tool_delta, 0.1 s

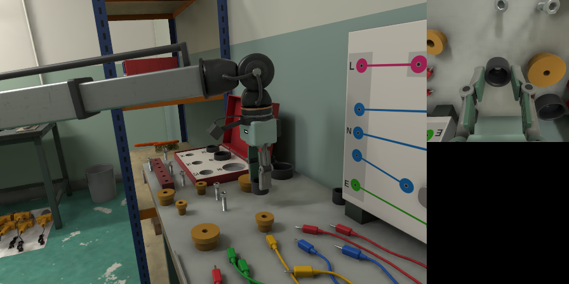R 81 250 591, 0 100 0, -33 0 95, 36. Camera 310, -2 26 97, 100 8 0

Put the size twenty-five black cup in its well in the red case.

R531566488500500500490
